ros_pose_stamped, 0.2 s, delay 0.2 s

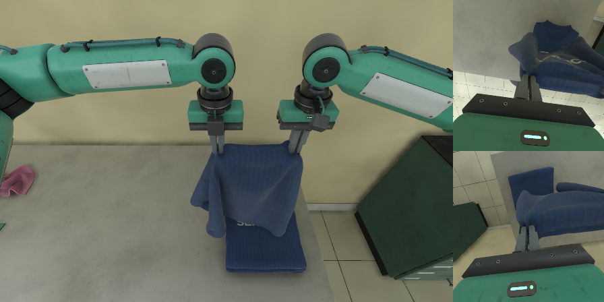R 489 -174 1263, -1 0 -100, 0 100 0, 5. L 486 16 1265, 0 0 -100, 0 -100 0, 4. Base. Head 0 46. Camera 137 -5 1614, 69 0 -72, 0 -100 0
right_pose: {position: {x: 0.4885, y: -0.1737, z: 1.2629}, orientation: {x: 0.002, y: -1.000, z: 0.000, w: 0.004}}
right_gripper: {position: 0.0046}
left_pose: {position: {x: 0.4856, y: 0.0165, z: 1.2648}, orientation: {x: 1.000, y: 0.000, z: 0.000, w: 0.001}}
left_gripper: {position: 0.0039}
base: {forward: 0.0000, left: 0.0000, turn_left: 0.000}
head: {pan: -0.002, tilt: 0.799}

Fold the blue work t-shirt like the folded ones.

right_pose: {position: {x: 0.4886, y: -0.1724, z: 1.2633}, orientation: {x: 0.003, y: -1.000, z: 0.001, w: 0.003}}
right_gripper: {position: 0.0027}
left_pose: {position: {x: 0.4857, y: 0.0179, z: 1.2649}, orientation: {x: 1.000, y: 0.001, z: 0.000, w: 0.002}}
left_gripper: {position: 0.0015}
base: {forward: -0.0131, left: -0.0500, turn_left: 0.001}
